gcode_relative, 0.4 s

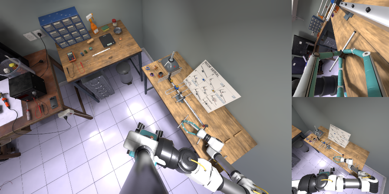R 323 -267 28, 35 84 -41, -16 -37 -91, 15, tips 0 -6 198, 16 10 199, -14 9 199. Base. Camera 67 9 1034, 34 14 -93, 36 -93 -1

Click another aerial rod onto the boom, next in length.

G91 G1 X0.0 Y0.0 Z0.0 A0.0 B0.0 C0.0 S16.8
M100 (thumb) 0.0 -19.2 7.2
M100 (index) 33.0 15.2 14.0
M100 (middle) -32.0 16.2 14.0
